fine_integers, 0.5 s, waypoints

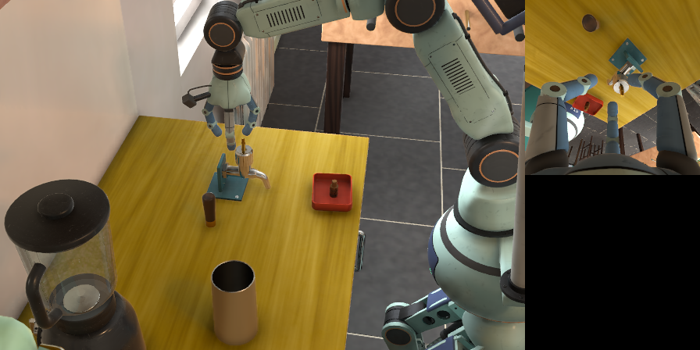R 506 55 1083, -1 -1 -100, 23 -97 0, 51, tips 0 -34 147, 30 16 147, -29 17 147. Base. Camera 170 1170 1906, 18 -76 -63, -97 -22 -1
50594,5469,108301,31144,3658,-124,5117,0,-3355,14685,2953,1650,14693,-2880,1687,14686,0,0,0

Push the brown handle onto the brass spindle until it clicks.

53532,14414,101614,30936,5397,-237,5078,0,-3341,14700,2917,1648,14710,-2843,1740,14669,-16,0,0
